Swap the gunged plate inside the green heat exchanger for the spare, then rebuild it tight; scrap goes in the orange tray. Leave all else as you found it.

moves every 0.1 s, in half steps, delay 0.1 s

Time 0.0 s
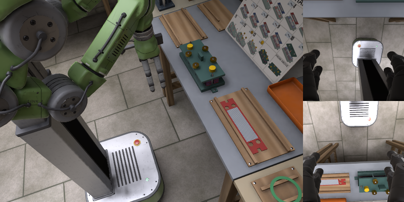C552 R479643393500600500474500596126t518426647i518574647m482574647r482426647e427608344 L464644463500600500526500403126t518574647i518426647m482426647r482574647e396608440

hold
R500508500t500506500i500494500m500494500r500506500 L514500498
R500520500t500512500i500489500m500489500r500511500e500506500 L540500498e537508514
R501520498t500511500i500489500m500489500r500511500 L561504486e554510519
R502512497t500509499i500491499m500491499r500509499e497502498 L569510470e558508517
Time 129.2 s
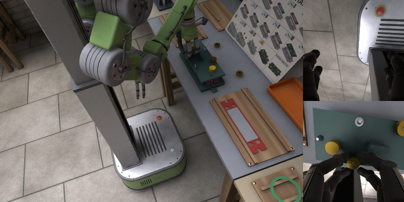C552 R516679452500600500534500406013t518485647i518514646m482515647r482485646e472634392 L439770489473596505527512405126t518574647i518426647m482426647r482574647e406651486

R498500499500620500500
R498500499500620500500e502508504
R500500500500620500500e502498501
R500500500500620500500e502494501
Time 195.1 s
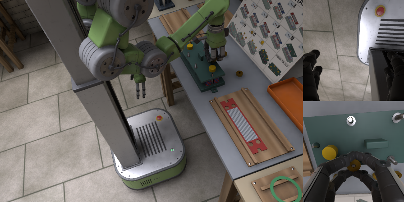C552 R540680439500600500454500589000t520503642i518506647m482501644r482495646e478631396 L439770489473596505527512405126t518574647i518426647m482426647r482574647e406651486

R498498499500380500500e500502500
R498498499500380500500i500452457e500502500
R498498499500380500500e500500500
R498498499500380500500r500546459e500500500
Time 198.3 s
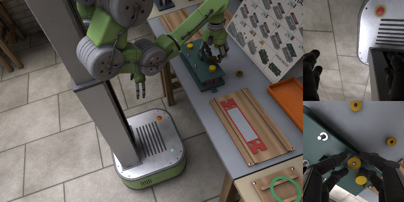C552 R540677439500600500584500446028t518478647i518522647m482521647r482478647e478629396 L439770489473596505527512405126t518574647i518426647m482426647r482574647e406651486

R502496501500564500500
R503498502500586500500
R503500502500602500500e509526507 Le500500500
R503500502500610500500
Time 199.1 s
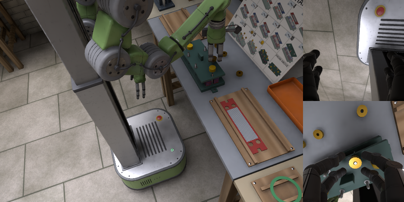C552 R541676440500600500468500405031t518477647i518523647m482523647r482477647e481636398 L439770489473596505527512405126t518574647i518426647m482426647r482574647e407650486

R503500502500614500500e505498504
R503500502500614500500e505500504
R503498502500614500500e505500504
R503498502500614500500e505500504
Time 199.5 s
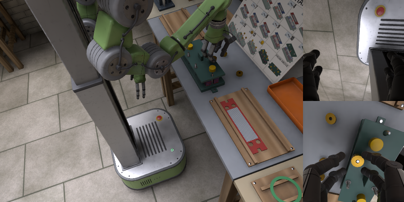C552 R542677441500600500413500451031t518477647i518523647m482523647r482477647e482636399 L439770489473596505527512405126t518574647i518426647m482426647r482574647e407650486

R503502502500614500500e505500504
R503500502500612500500e506500505
R503500502500604500500e506500505
R503500502500592500500e505500504
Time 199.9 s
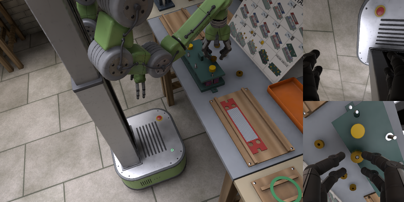C552 R543676441500600500405500530030t518477647i518523647m482523647r482477647e482636399 L439770489473596505527512405126t518574647i518426647m482426647r482574647e407651486

R500502503500568500500
R502506501500544500500
R500514500500522500500
R498518499
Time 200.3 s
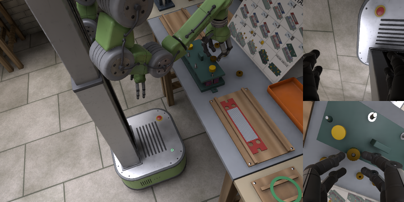C552 R543677442500600500432500573030t518477647i518523647m482523647r482477647e483637400 L439770489473596505527512405126t518574647i518426647m482426647r482574647e406651486

R498512499
hold
hold
hold
Rt500506500i500495500m500494500r500505500
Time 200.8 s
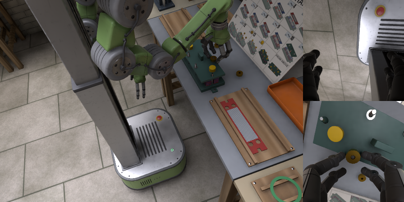C552 R543680442500600500434500575030t518477647i518523647m482523647r482477647e483639400 L439770489473596505527512405126t518574647i518426647m482426647r482574647e406651486

hold
Rt500506500i500495500m500494500r500505500
Rt500500499i500499500m500494500r500505500
Rm500494500r500505500
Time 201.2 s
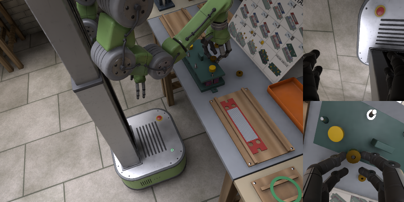C552 R544679442500600500434500575025t518480648i518521647m482517647r482482647e483639400 L439770489473596505527512405126t518574647i518426647m482426647r482574647e406651486

Ri500500499m500494499r500505500
Rm500494500r500505500
R500500500m500494500r500505500
Rm500495500r500505500
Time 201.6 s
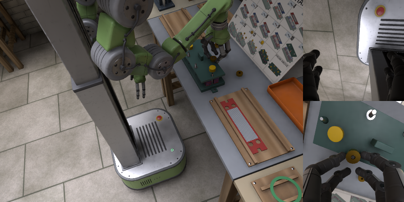C552 R543680442500600500434500575026t518479647i518521647m482510647r482488647e483639400 L439770489473596505527512405126t518574647i518426647m482426647r482574647e406651486

Rm500495500r500505500
Rr500505500
Ri500499500m500498499r500502499
Rt500511496i500485495m500485492r500515492
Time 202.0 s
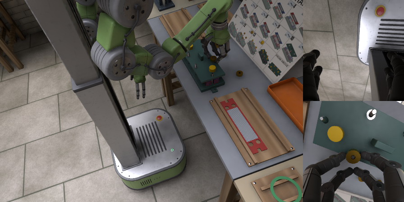C552 R543680442500600500434500575027t518479647i518521646m482506647r482492647e483639400 L439770489473596505527512405126t518574647i518426647m482426647r482574647e406651486

Rt500519492i500473489m500474484r500525485
R500498500t500516494i500479492m500479488r500520489
R500496500
R500494500t500518493i500476490m500476486r500523487
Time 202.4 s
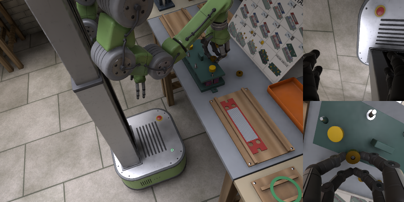C552 R543679442500600500434500575022t518481646i518519646m482504646r482494646e483639400 L439770489473596505527512405126t518574647i518426647m482426647r482574647e406651486

Rt500520491i500473487m500473483r500527484
R500496500t500519492i500474488m500475484r500525485
R500496500t500520491i500473487m500473483r500527484
R500494500t500522490i500470485m500470480r500530481
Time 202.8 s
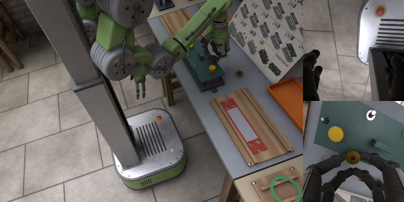C552 R543679442500600500434500575021t518481646i518518646m482504646r482494645e483638400 L439770489473596505527512405126t518574647i518426647m482426647r482574647e406651486

Rt500525488i500466482m500467477r500533478
Ri500465481m500466476r500534477
Rt500525488
hold
R502490501
R502478501
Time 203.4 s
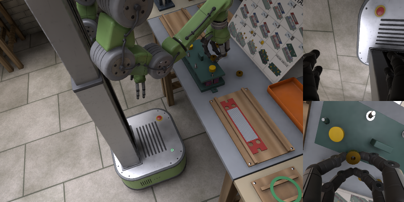C552 R543678442500600500434500575020t518482646i518518646m482504646r482494645e483638400 L439770489473596505527512405126t518574647i518426647m482426647r482574647e406651486

R503466502500496500500e502468501 Le500502500
R505466504500490500500e506464505
R514474508500472500500t500514493i500480489m500465475r500536476e511470509 Le503500500
R529488515500448500500
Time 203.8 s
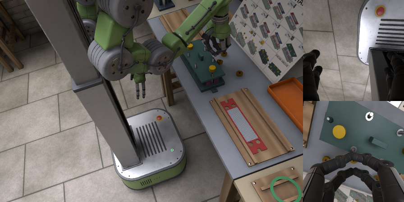C552 R544673442500600500431500573000t518493641i518503640m482504646r482494645e484633400 L439770489473596505527512405126t518574647i518426647m482426647r482574647e407651486

R533496516500438500500t500495505i500508507m500500501r500502501
R521498509500462500500i500507506
R506500502t500498503i500505505
Rt500502501i500499502
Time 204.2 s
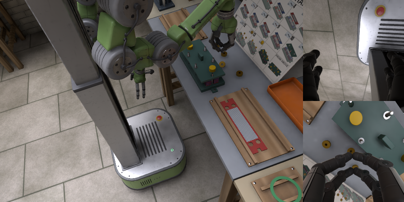C552 R549671445499600500411499546001t518490645i518507645m482506647r482493647e488629403 L439770490473596505527512405126t518574647i518426647m482426647r482574647e407650486

R498498499500500500500t500502500i500499500m500500499r500500499
Rt500495500i500507500m500509499r500492499
Rt500488500i500513500m500514499r500486499
Rt500487501i500515501m500516500r500485500
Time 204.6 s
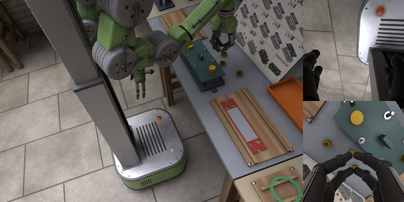C552 R549671445499600500411499545003t518490646i518509646m482508647r482492647e489629403 L439770489473596505527512405126t518574647i518426647m482426647r482574647e407650486

Rt500491500i500510500m500511500
R498500499
hold
hold
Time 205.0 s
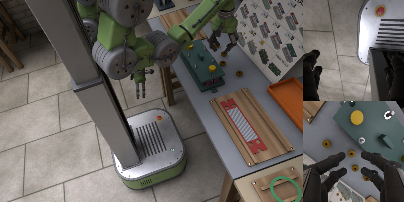C552 R550671445499600500411499545030t518477647i518523647m482523647r482477647e489629403 L439770489473596505527512405126t518574647i518426647m482426647r482574647e407650486

hold
hold
R488498499501490498500t500496500i500504500m500503500r500496500
R474498500501476498500t500491500i500509500m500509500r500490500
R452498500501452498500t500486500i500514500m500514500r500486500
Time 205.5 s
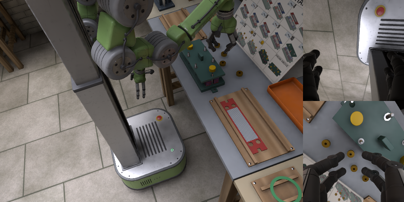C552 R548671445500600500409500541035t518474646i518525646m482525647r482475647e488629403 L439770490473596505527512405126t518574647i518426647m482426647r482574647e407650486

R433500501500434500500t500484500i500517500m500517500r500483500
R423504501500424500500t500483500i500518500m500518500r500482500e450502469
R423510501500424500500t500482500i500519500m500519500r500481500e455510470
R442518500499442502500t500482500i500519500m500519500r500481500e468518476 Le497500500
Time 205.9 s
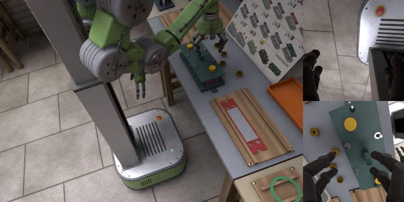C552 R534672445501600501400501495075t518454647i518545647m482545647r482455647e479629398 L439770489473596505527512405126t518574647i518426647m482426647r482574647e406651486

R464520500499464502500t500484500i500517500m500517500r500483500
R484514501499484502500
Rr500494499
hold
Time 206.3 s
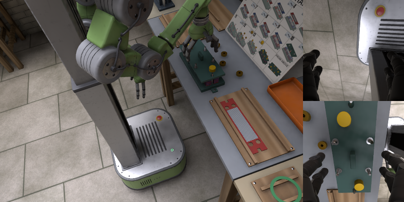C552 R527675446501600500404500472112t518436647i518564647m482564647r482436647e474632394 L439770489473596505527512405126t518574647i518426647m482426647r482574647e406651486

hold
hold
hold
R500510500
R500522500
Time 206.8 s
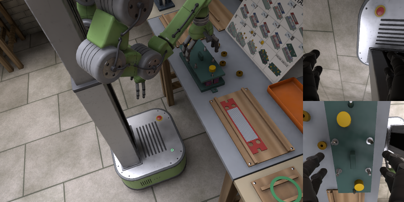C552 R528675446500600500404500472113t518435647i518564647m482564647r482435647e474632394 L439770489473596505527512405126t518574647i518426647m482426647r482574647e406651486

R500534500
R500540500
R500538500
R500528500503498500500
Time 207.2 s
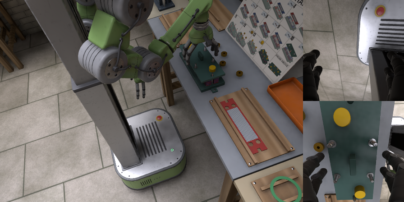C552 R528682446500600500404500472113t518435647i518564647m482564647r482435647e474636394 L439770489473596505527512405126t518574647i518426647m482426647r482574647e406651486

R500514500
R501504498500500500500
hold
Rt500504500i500498500m500499500r500503500
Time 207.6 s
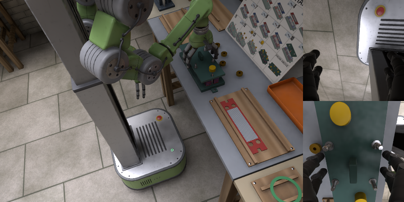C552 R528685446500600500404500471113t518435647i518564647m482564647r482435647e473637393 L439770489473596505527512405126t518574647i518426647m482426647r482574647e406651486

Rt500506500i500496500m500496500r500505500
Rr500505500
Ri500496500m500497500r500505500
Rt501500500i500496500m500497500r500505500
Rt500497500i500496500m500497500r500505500
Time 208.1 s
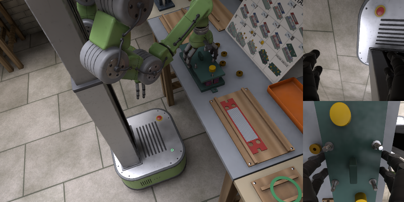C552 R528685446500600500404500472104t518439647i518559647m482559647r482441646e473637393 L439770489473596505527512405126t518574647i518426647m482426647r482574647e406651486

Ri500496500m500496500r500501500
Rt500501500i500499500m500499500r500503501
Rt500521501i500472500m500473500r500530500
Rt500540497i500446491m500446492r500556491
Rt500551491i500429478m500429479r500573477
hold
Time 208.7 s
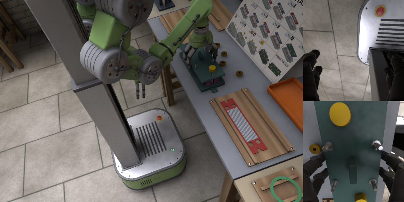C552 R528685446500600500404500472097t518443647i518556647m482556647r482443647e473637393 L439770489473596505527512405126t518574647i518426647m482426647r482574647e406651486

Rr500571477
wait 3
R498492499
R498484499
R500474500
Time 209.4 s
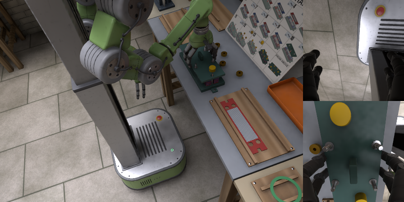C552 R528685446500600500404500472097t518444647i518556647m482556647r482444647e473637393 L439770489473596505527512405126t518574647i518426647m482426647r482574647e406651486

R500470500
R499472502
R500470500
R500466500
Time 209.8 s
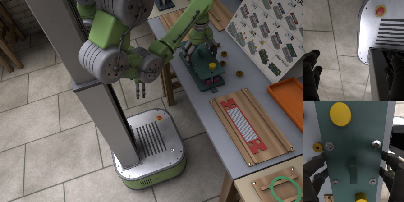C552 R528680446500600500404500472097t518444647i518556647m482556647r482444647e474634394 L439770489473596505527512405126t518574647i518426647m482426647r482574647e406651486

R499464502
R497470508500504500500
R496478515500508500500
R495488526500516500500
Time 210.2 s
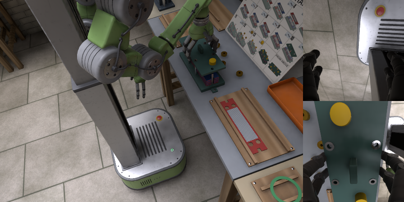C552 R527675446500600500404500473097t518444647i518556647m482556647r482444647e474632394 L439770489473596505527512405126t518574647i518426647m482426647r482574647e406651486

R492492539500522500500
R490494553500528500500
R488496561501532498500
R487496566501536498500
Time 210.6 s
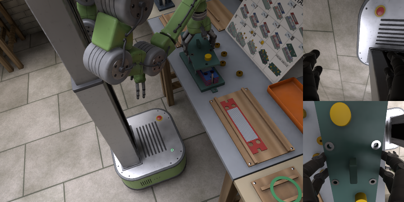C552 R526674454500600500401500487097t518444647i518556647m482556647r482444647e478633399 L439770489473596505527512405126t518574647i518426647m482426647r482574647e406651486

R487494569502538501500e521498542
R487494569502538501500e520492543
R486494567503536500500
R486494567501536498500
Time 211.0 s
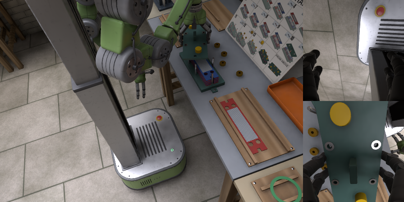C552 R524674469500600499401500514097t518444647i518556647m482556647r482444647e482633408 L439770490473596505527512405126t518574647i518426647m482426647r482574647e406651486

R487494569501538498500
R487494566503538500500
R487494566503538500500
R487494566503536500500
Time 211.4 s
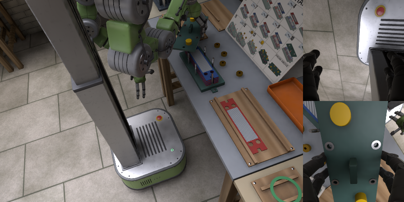C552 R521674483500600499409500541097t518444647i518556647m482556647r482444647e486634418 L439770490473596505527512405126t518574647i518426647m482426647r482574647e406651486

R487494566503536500500
R487494566503538500500
R486492567503538500500
R486494567503538500500
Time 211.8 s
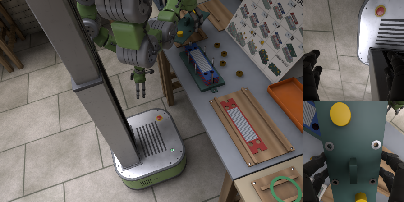C552 R518674497500600499423500564097t518444647i518556647m482556647r482444647e488633430 L439770490473596505527512405126t518574647i518426647m482426647r482574647e406651486

R487494566503536500500
R487494566503536500500
R487498566503536500500
R488512564503536500500
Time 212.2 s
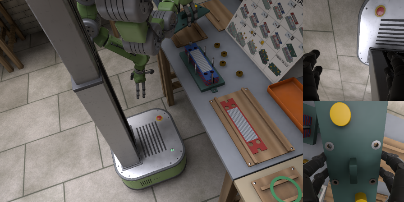C552 R516674512500600499443501582097t518444647i518556647m482556647r482444647e490631442 L439770490473596505527512405126t518574647i518426647m482426647r482574647e406651487

R489528560503534500500
R491538548503528500500
R492542537503522500500
R494544524503514500500
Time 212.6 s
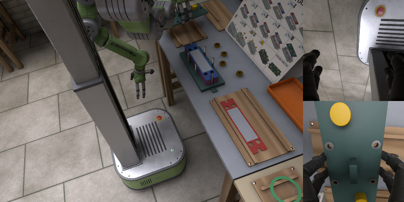C552 R513680524500600499465501594097t518444647i518556647m482556647r482444647e491628452 L439770490473596505527512405126t518574647i518426647m482426647r482574647e406651487

R497544513504508498500
R499534504
R498526499
R500514497
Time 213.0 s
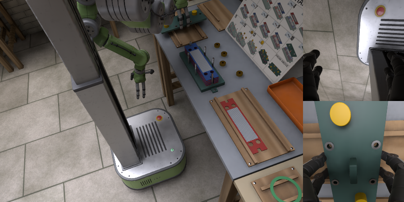C552 R513690528500600499472501596097t518444647i518556647m482556647r482444647e490627454 L439770490473596505527512405126t518574647i518426647m482426647r482574647e406651487

R501508496
R501504498
R500506497t500538497i500444489m500444490r500556489
R498502499t500513501i500480501m500480501r500520501
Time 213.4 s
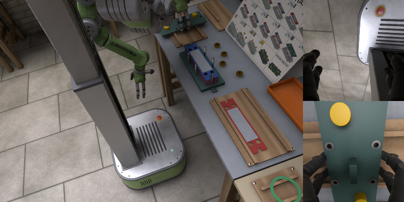C552 R513694528500600500472500596097t518444647i518556647m482556647r482444647e490628454 L439770490473596505527512405126t518574647i518426647m482426647r482574647e406651487

R500500497500500500500t500499500i500501500m500501500r500499500
Rt500499500i500501500m500501500r500499500
Rt500499500i500501500m500501500r500499500
Rt500499500i500501500m500501500r500499500
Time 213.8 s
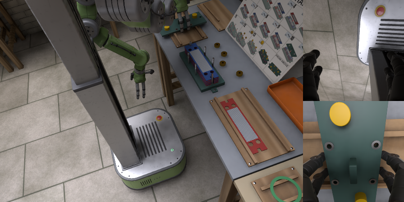C552 R513694528500600500472500596101t518441647i518558647m482559647r482441647e491628454 L439770490473596505527512405126t518574647i518426647m482426647r482574647e406651487

Rt500494499i500505500m500505500r500495500
Rt500492499i500508500m500509500r500492500
Rt500496500i500506500m500507500r500495500
Ri500501500m500502500r500499500
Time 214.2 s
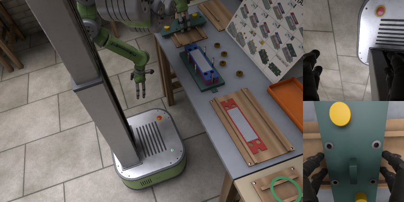C552 R513694528500600500472500596115t518434646i518566647m482567647r482434647e491628454 L439770490473596505527512405126t518574647i518426647m482426647r482574647e406651486

Rt500502501i500498500m500497500r500502500
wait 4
R498498496
hold
hold
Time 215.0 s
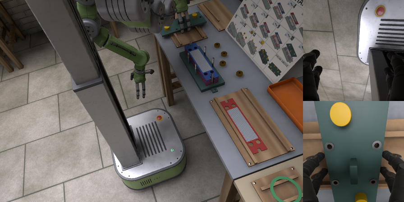C552 R513694528500600500472500596112t518436647i518564647m482564647r482436647e490628454 L439770490473596505527512405126t518574647i518426647m482426647r482574647e406651486

hold
R498484499
R500466497t500501500i500498500m500498500r500503500
R499442494500498500500t500507500i500492500m500493500r500508500
R500426487500494500500t500511500i500488500m500489500r500512500
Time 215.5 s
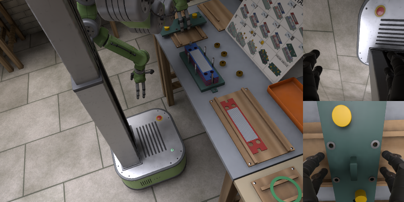C552 R513691528500600500472500596111t518436647i518563647m482563647r482437647e490628454 L439770490473596505527512405126t518574647i518426647m482426647r482574647e406651486

R504420468500484500500t500510500i500488500m500489500r500512500
R509426446499472502500t500507500i500488500m500489500r500512500
R514448417497458500500t500505500i500488500m500489500r500512500
R517472397497446500500t500505500i500495500m500489500r500505500
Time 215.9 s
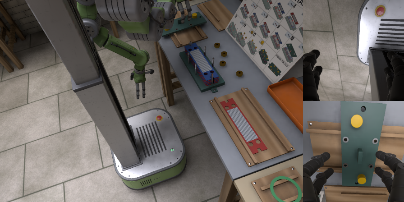C552 R514676522500600501461499592086t518447647i518550647m482551647r482451647e490629449 L439770490473596505527512405126t518574647i518426647m482426647r482574647e406651486

R521490382497436500500t500507500i500495500m500496500r500505500
R523496376497432500500t500508500i500496500m500496500r500503500e487502402 Le501500498
R522500373496432499500t500501500i500493500m500494500r500507500e484492399 Le501502498
R521502372496432499500t500515498i500472495m500471494r500528495e479486400 Le500502500
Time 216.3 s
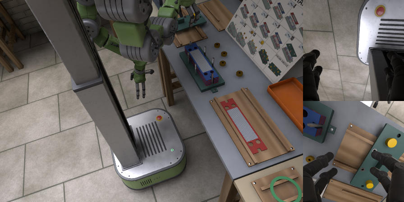C552 R518672499500600502426499567071t518455647i518542647m482542647r482458647e489633431 L439770490473596505527512405126t518574647i518426647m482426647r482574647e406651486

R519504373494432501500t500502500i500500499m500499500r500501500e475484405 Le499502502
R521502375494432501500t500502499i500507500
R523500376497432500500i500514502m500514502r500486502
R521500377497432500500t500499500
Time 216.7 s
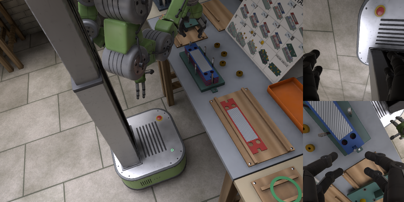C552 R523672470500600501402500519060t518461646i518537646m482536647r482464647e481631406 L439770489473596505527512405126t518574647i518426647m482426647r482574647e406651486

R518502388497438500500
R517504407496448499500e468496453
R511510433496464499500e479506471
R507516458497478500500 Le503498500
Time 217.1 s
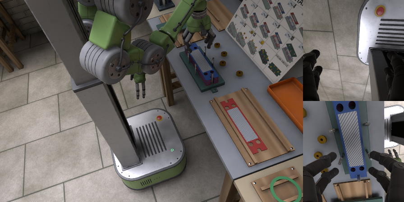C552 R527672451500600502402500482064t518460646i518540647m482539647r482460647e476629396 L439770489473596505527512405126t518574647i518426647m482426647r482574647e406651486

R503512480497490500500
hold
hold
hold
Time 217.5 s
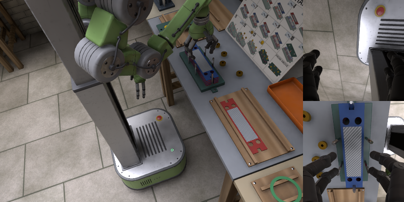C552 R528674445500600500404500472064t518460647i518540647m482539647r482460647e474630394 L439770489473596505527512405126t518574647i518426647m482426647r482574647e406651486

hold
hold
R500500500
R502500501
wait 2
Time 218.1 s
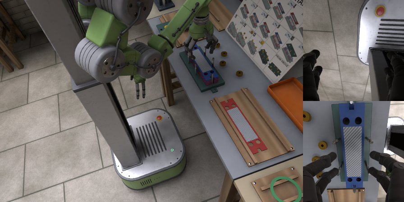C552 R528674446500600500404500472064t518460647i518540647m482539647r482460647e474630394 L439770489473596505527512405126t518574647i518426647m482426647r482574647e406651486

hold
R500512500
R499524502
R500542500
R502552501
